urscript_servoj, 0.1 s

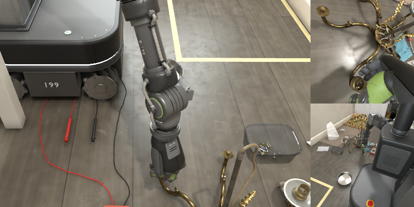R joints 94 50 -7 61 -1 -25 6, 329 -503 102, -34 38 -86, 46 -73 -50, 43, tips 16 20 113, 26 80 114, 7 80 114, -12 46 64, -26 44 58. Torso joints 208. Camera 267 -943 756, 6 70 -71, 100 -5 4
servoj([1.6355, 0.8810, -0.1244, 1.0651, -0.0261, -0.4330, 0.1046])
rq_move(123)
set_thumb([0.016, 0.020, 0.113])
set_index([0.026, 0.080, 0.114])
set_middle([0.007, 0.080, 0.114])
set_ring([-0.012, 0.046, 0.064])
set_little([-0.026, 0.044, 0.058])
set_torso([0.208])

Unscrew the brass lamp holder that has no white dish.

servoj([1.6204, 0.7949, -0.2425, 1.0797, 0.1563, -0.4755, 0.5355])
rq_move(121)
set_ring([-0.012, 0.047, 0.063])
